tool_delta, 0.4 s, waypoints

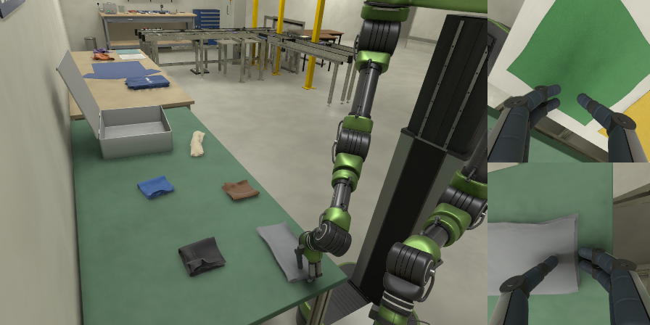R 234 799 665, -1 100 4, 39 4 -92, 30, tips 0 -25 146, 12 23 146, -12 23 146. L 343 725 384, 0 100 0, -50 0 -87, 24, tips 0 21 145, 12 -20 146, -12 -20 146. Base. Camera 817, 2 51 86, 100 -4 0

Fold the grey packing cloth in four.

R500500504500500500503t500499499i500502501m500503500 L499500500500500500499t500500500i500501500m500501500 B500500500
